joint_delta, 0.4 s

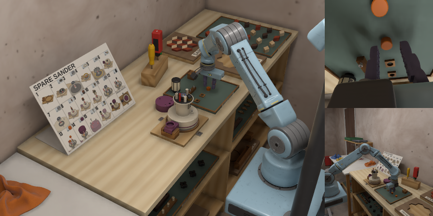R joints 21 49 -22 85 6 59 24, 547 -332 857, 0 0 -100, -100 0 0, 32. Torso joints 476. Base. Camera -183 1172 1948, 44 -67 -60, -84 -54 -1

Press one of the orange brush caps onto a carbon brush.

R502503503511508484500500
